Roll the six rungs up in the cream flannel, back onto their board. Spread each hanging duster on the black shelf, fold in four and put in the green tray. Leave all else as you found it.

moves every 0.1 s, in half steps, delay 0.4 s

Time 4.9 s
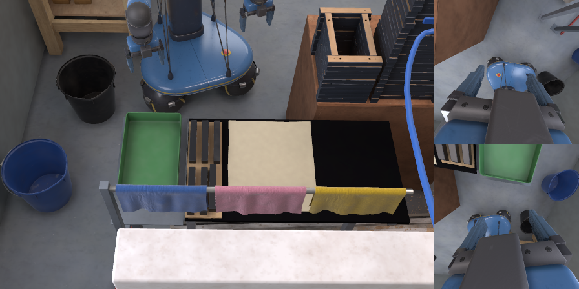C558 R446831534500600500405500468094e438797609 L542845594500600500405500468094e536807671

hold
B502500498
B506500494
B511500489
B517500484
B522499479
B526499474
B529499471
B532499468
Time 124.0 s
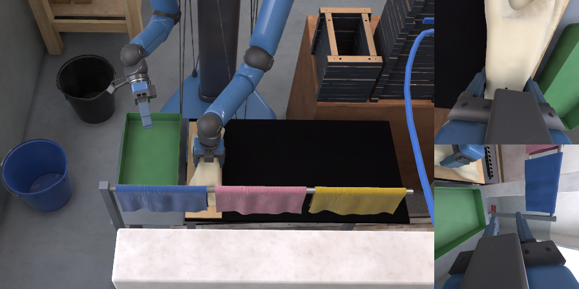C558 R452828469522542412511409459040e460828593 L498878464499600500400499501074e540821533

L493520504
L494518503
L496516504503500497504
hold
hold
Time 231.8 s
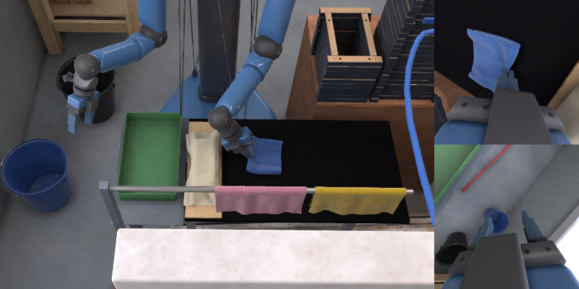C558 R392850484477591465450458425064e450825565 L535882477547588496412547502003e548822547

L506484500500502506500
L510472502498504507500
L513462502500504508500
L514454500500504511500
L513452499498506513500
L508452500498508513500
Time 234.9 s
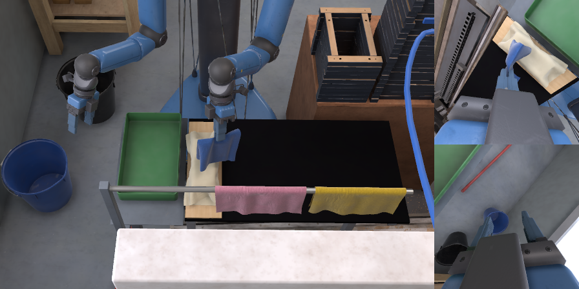C558 R392850484477591465450458425064e450825565 L505834461498591459458536583003e544820543

L416506475497518491500
L413510475496516493500
L413514475497516494500
L414518474497514494500
L423522477499512496500
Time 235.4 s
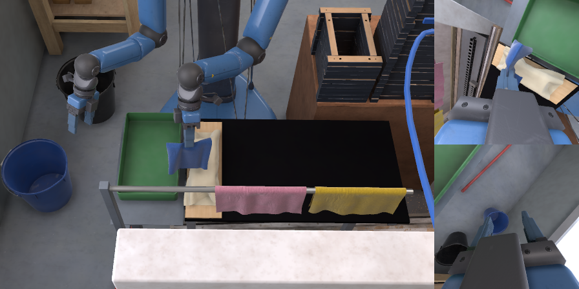C558 R392850484477591465450458425064e450825565 L481833455496590456481543589003e531814535

L437524480499510496500
L452524485
L468524486500502500500
L479530490
L482536492
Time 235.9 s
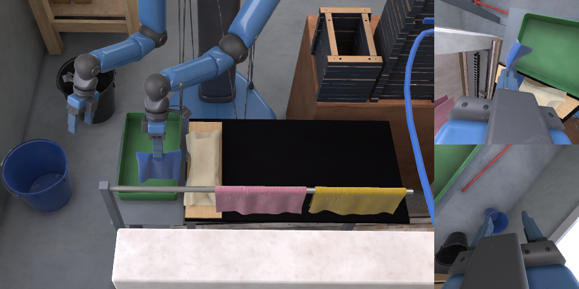C558 R392850484477591465450458425064e450825565 L458838448497589455496545589003e517803528

L485536493499500499500
L489534494
L492526497
L496518498501502499500
L499508499
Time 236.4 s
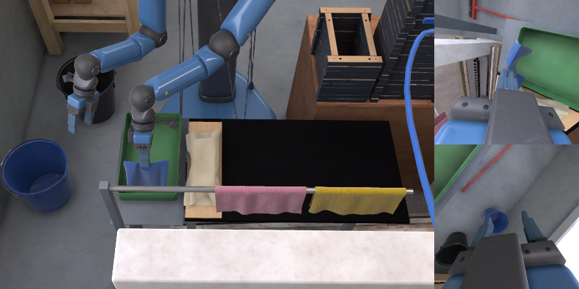C558 R392850484477591465450458425064e450825565 L448846444497589455499545589003e510795524

L500502500500500500500
hold
hold
hold
hold
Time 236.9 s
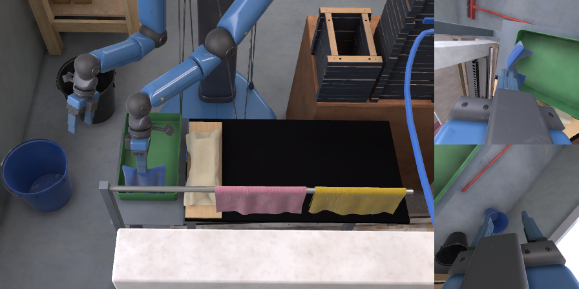C558 R392850484477591465450458425064e450825565 L446853443498589455501545589003e508792522

hold
hold
hold
hold
hold
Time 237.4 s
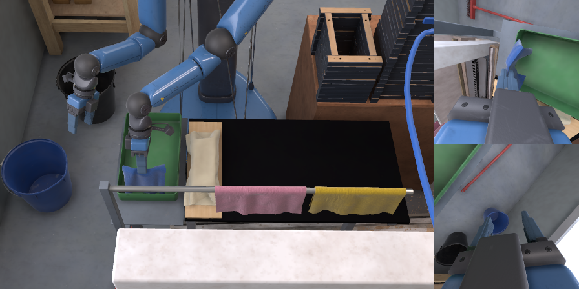C558 R392850484477591465450458425064e450825565 L446853443498589455500545589003e508792522

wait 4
L500500500
L500506500
L500512503499500499500
L501520507
L503524511497500500500
L503524511
L501522513
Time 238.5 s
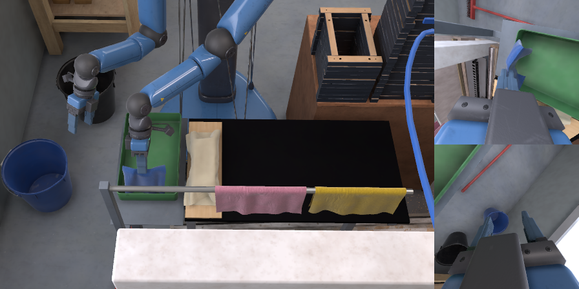C558 R392850484477591465450458425064e450825565 L446853443497589455500545589003e508792522

L501516516
L502512520
L501508524501502501500
L499508528504502502500
L501508530504500502500
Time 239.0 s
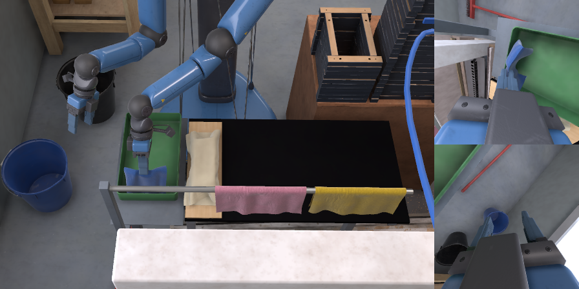C558 R392850484477591465450458425064e450825565 L447859446498588453500547588003e508794524

L501508527504500502500
L501512527504500502500
L501514527504500502500
L501516527507500502500
L499516525507500502500
